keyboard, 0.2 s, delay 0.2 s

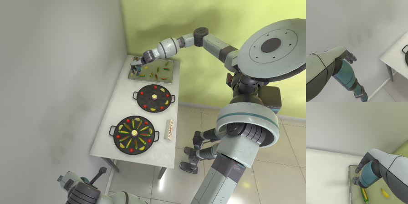R -134 987 1006, -8 99 -10, -82 -1 57, 6, tips 22 39 153, 24 77 155, 9 54 93. L -301 775 70, 0 100 0, 93 0 -37, 119, tips 21 13 152, 30 -130 154, 6 -130 154. Base. Camera 1925, 3 82 57, 100 -3 0

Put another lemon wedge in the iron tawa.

R> a9 f8 w19 e4
